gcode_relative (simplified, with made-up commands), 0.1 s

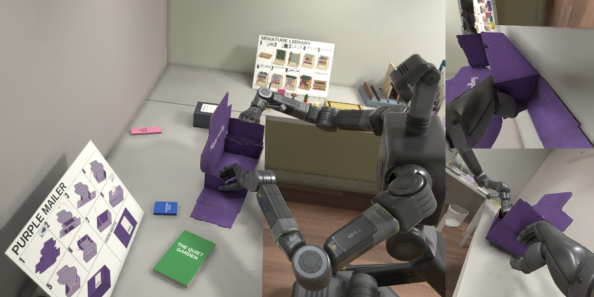R 593 -186 852, 6 58 -81, 9 81 58, 42, tips 15 18 125, 21 75 125, 4 75 125, -12 77 121, -28 78 110. L 605 102 808, 77 4 -64, -1 100 6, 0, tips 16 -39 124, 21 -52 125, 3 -50 125, -13 -49 121, -28 -48 108. Base. Camera 367 1104 1658, 20 -81 -56, -95 -30 9

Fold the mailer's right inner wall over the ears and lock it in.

T1 G91 G1 X0.8 Y10.9 Z4.8 A0.7 B0.1 C1.6 S42.8
T2 G91 G1 X0.0 Y0.0 Z0.0 A0.0 B0.0 C0.0 S0.6
